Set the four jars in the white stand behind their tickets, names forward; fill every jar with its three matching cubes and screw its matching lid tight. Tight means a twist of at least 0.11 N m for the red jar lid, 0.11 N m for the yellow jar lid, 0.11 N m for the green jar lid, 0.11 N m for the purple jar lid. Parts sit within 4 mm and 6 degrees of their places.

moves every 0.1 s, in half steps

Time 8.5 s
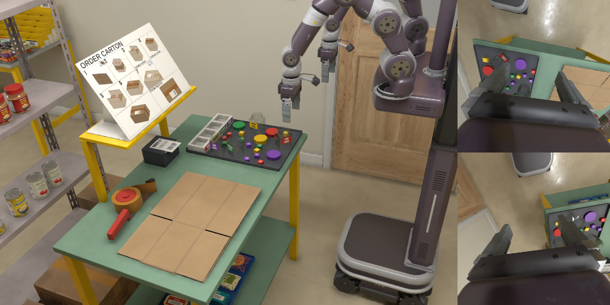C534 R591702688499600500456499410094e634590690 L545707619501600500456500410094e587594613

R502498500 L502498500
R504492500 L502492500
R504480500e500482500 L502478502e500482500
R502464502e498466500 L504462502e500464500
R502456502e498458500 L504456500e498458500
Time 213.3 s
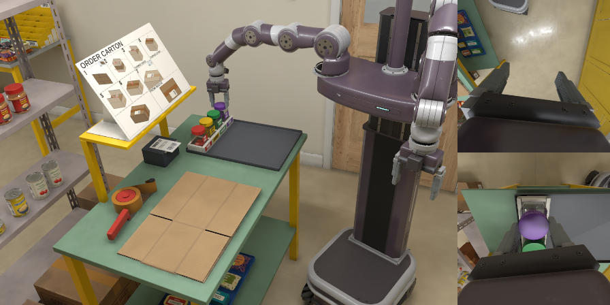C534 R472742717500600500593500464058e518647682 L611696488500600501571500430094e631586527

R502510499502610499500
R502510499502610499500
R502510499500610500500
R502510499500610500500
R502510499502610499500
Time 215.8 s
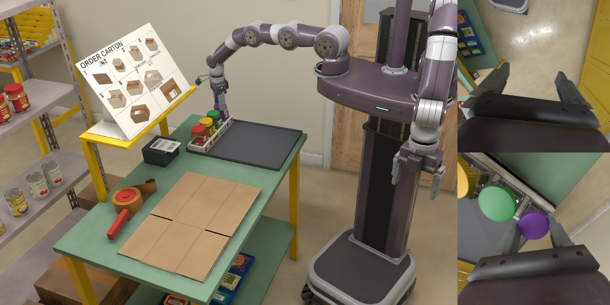C534 R472743717500600500466500594058e518648682 L611696488500600501571500430094e631586528

R502508499499500498510
R502508499500500500507
R504508499500500500500
hold
R504494499500496500500
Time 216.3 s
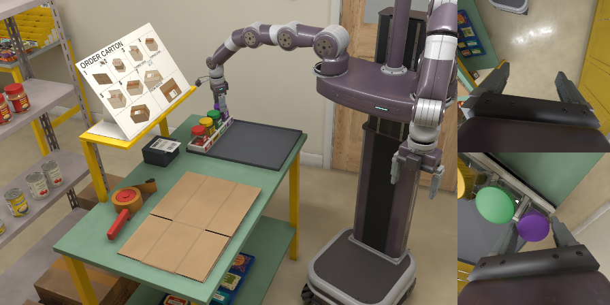C534 R472744717500600500466500594068e518649682 L611696489501600501571500430094e631586528

R504484499500476500500
R502476499500452500500
R502478499498426501500
R502484499498406501500
R502490499498396501500
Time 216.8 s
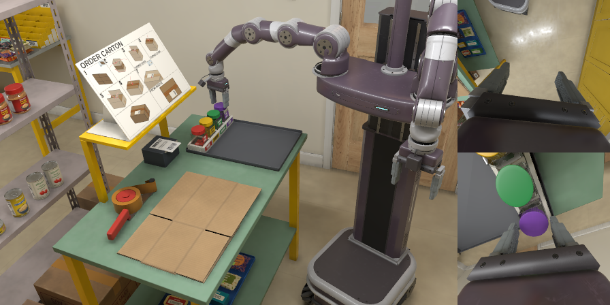C534 R472740717500600500416500555065e518644682 L611696489501600501571500430094e631586527

R502494499498390501500
R502498499500388500500
R504498499500388500500
R504498499498388501500
R503498501498388501500
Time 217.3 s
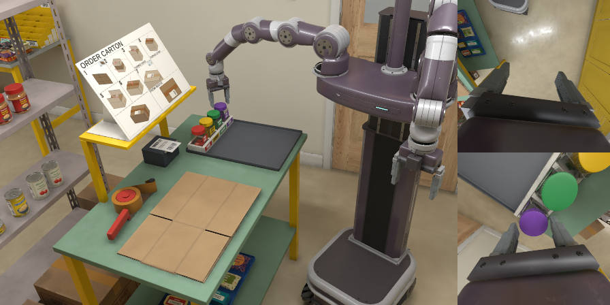C534 R472739717500600500407500463065e518644682 L611696489501600501571500430094e631586527

R503498501500388500500
R502498499500388500500
R502496499498388501500
R502496499498390501500
R502498499500390500500
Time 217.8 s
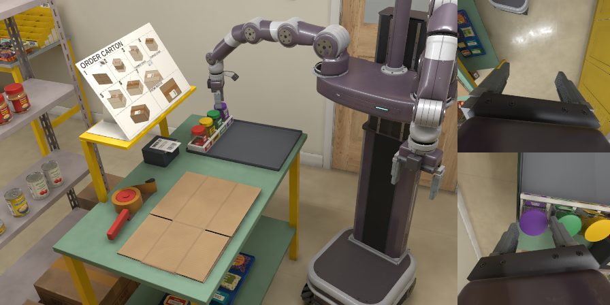C534 R472739717500600500499500400065e518644682 L611696489501600501571500430094e631586527

R502498499500388500500
R504498499500388500500
R504498499498388501500
R502498499498390501500
R503498501500390500500
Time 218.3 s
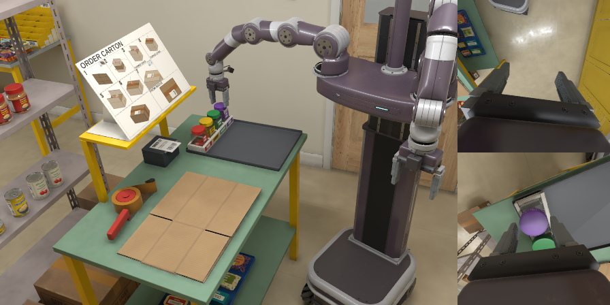C534 R472740717500600500587500451065e518645682 L611696489501600501571500430094e631586527

R502500499500390500500
R502502499499390503500
R502508499499398503500
R503512501500410500500
R504512499500432500500
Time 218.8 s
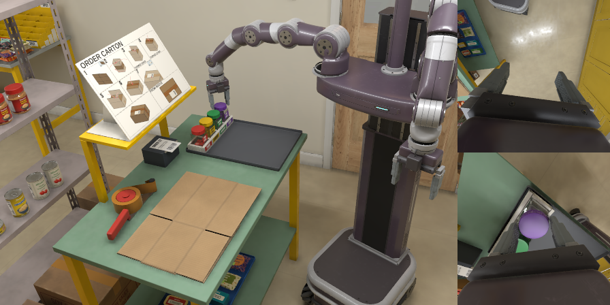C534 R472742717501600500591499542065e518647681 L611696489501600501571500430094e631586527

R504510499500456500488
R502504499500478500500
hold
hold
R502498499501504502500
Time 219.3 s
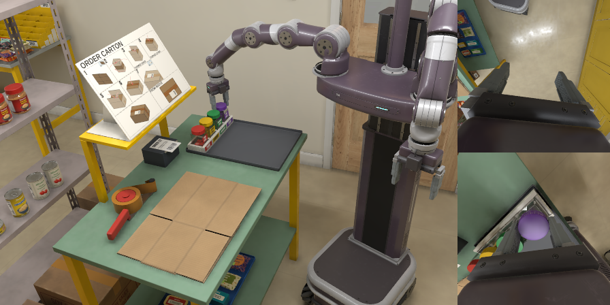C534 R472743717501600500584499555058e518648681 L611696489501600501571500430094e631586527

R502498499501524502500
R502498499500550500500
R501500502500576500500
R502500499500594500500
R502500499503604501500
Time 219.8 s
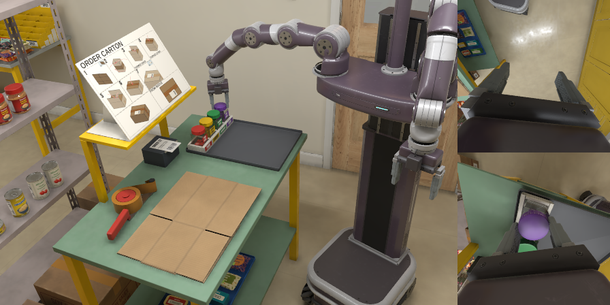C534 R472743717500600500600500493058e518649681 L611696489501600501571500430094e631586527

R502500499502610499500
R502500499502612499500
R502500499502612499500
R502500499502610499500
R503500501500610500500
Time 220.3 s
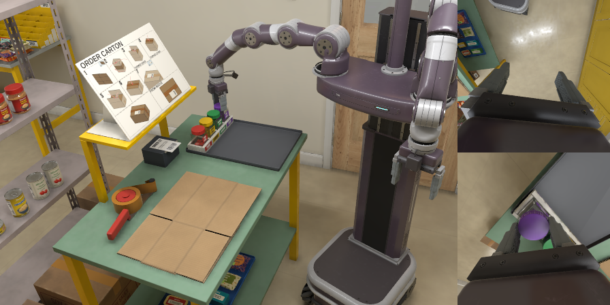C534 R472743717500600500542500409058e518649681 L611696489501600501571500430094e631586527

R503500501500612500500
R502500499502612499500
R502500499502612499500
R504500499502610499500
R504500499502610499500
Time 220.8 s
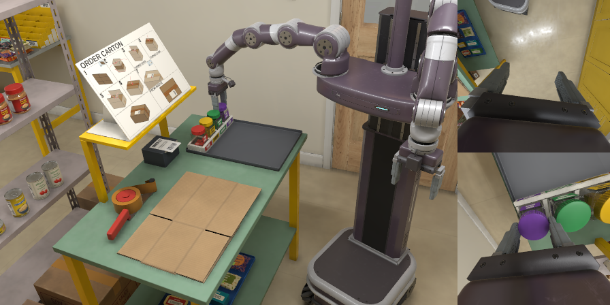C534 R472743717500600500449500414058e518649681 L611696489501600501571500430094e631586527

R504500499502612499500
R504500499502612499500
R504500499499610498500
R504500499499612498500
R504500499502612499500
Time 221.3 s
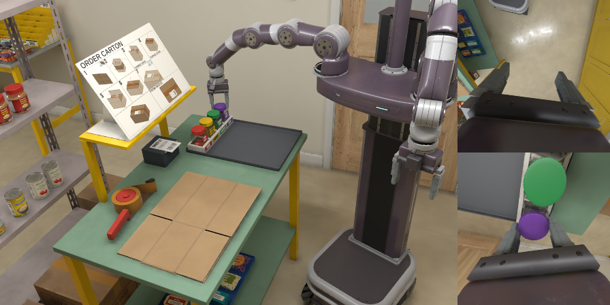C534 R472744717500600500401500514058e518649681 L611696489501600501571500430094e631586528

R504500499502612499500e496498501
R504500499499608498500 Le501500502
R504500499499602498500
R503500497500592500500
R501500497500572500505
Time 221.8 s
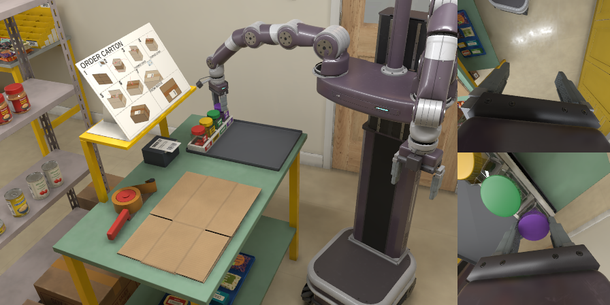C534 R472744717500600500451500587058e518649681 L611696489501600501571500430094e631586528

R502500499500548500500
R503500501502528499500
hold
hold
hold
hold
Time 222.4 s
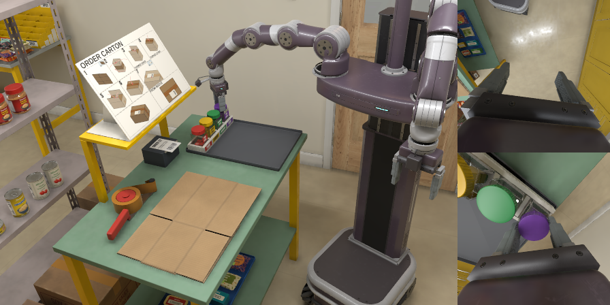C534 R472744717500600500465500594058e518649681 L611696489501600501571500430094e631586528

R502500499500504500510
R502500499500504500507
hold
R502496499501502502500
R504486499
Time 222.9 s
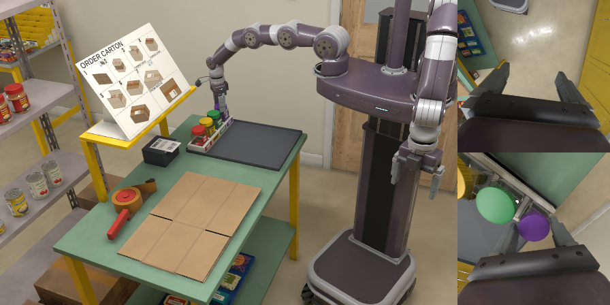C534 R472744717500600500466500594065e518649681 L611696489501600501571500430094e631586528

R504470499
R507462489500494500515
R517466472500486500500
R529468453500480500500
R538466437497472499500
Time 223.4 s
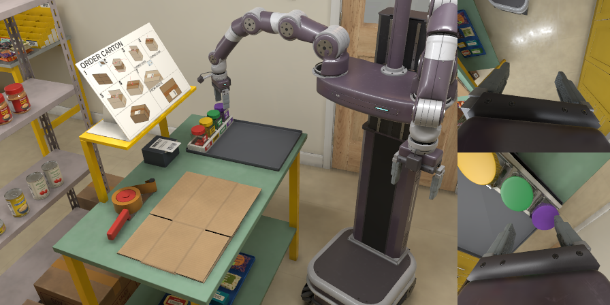C534 R477736709500600501456499590080e518634679 L611696489501600501571500430094e631586528

R545464426497466499500
R546464421499466498500
R547462421499466498500
R547462421497464499500
R545466426497466499500
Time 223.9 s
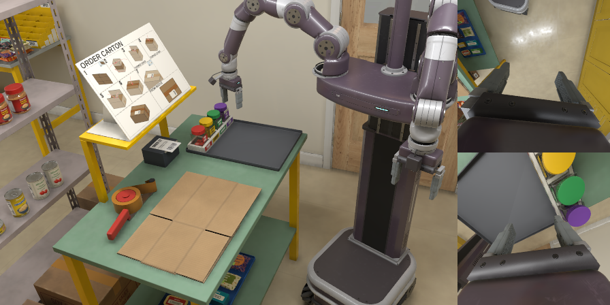C534 R488726688499600501429499571080e521613669 L611696489501600501571500430094e631586528

R540472434497470499500
R530476448497476499500
R521484465499484498500
R514490480499490498500
hold
